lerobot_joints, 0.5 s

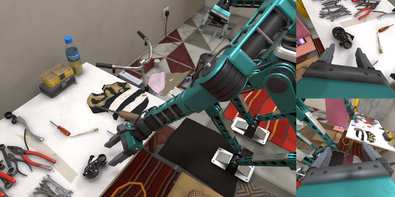R joints 7 29 -22 89 -81 77 -114, 352 -86 208, -12 93 -35, 89 26 37, 94. L joints 18 57 -69 57 -13 -37 -48, 376 629 46, 47 62 -63, 80 -60 0, 66. Torso joints 20. Camera 15 894 771, 41 -56 -72, -81 -58 -1
{"right_j1.pos": 6.6, "right_j2.pos": 28.9, "right_j3.pos": -22.3, "right_j4.pos": 89.4, "right_j5.pos": -80.5, "right_j6.pos": 77.5, "right_j7.pos": -113.7, "right_grip.pos": 100, "left_j1.pos": 17.9, "left_j2.pos": 57.2, "left_j3.pos": -68.9, "left_j4.pos": 57.0, "left_j5.pos": -12.5, "left_j6.pos": -36.5, "left_j7.pos": -48.1, "left_grip.pos": 70, "t1.pos": 20.4}

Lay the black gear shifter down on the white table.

{"right_j1.pos": 6.6, "right_j2.pos": 28.9, "right_j3.pos": -22.3, "right_j4.pos": 89.5, "right_j5.pos": -80.6, "right_j6.pos": 77.4, "right_j7.pos": -113.6, "right_grip.pos": 100, "left_j1.pos": 12.5, "left_j2.pos": 73.6, "left_j3.pos": -68.3, "left_j4.pos": 89.8, "left_j5.pos": -7.8, "left_j6.pos": -53.2, "left_j7.pos": -48.1, "left_grip.pos": 100, "t1.pos": 20.3}
